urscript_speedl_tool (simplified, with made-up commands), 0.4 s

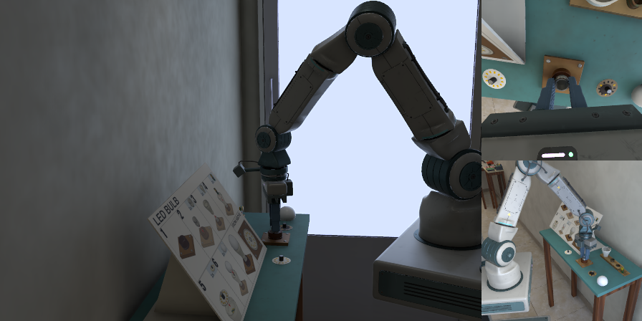R 73 472 1344, 0 100 0, -7 0 100, 22. Camera 1276, -1 22 98, 100 3 0

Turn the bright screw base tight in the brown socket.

speedl(in_tool([0.000, -0.001, 0.001, -0.01, 0.00, 0.11]), a=5)
rq_move(182)
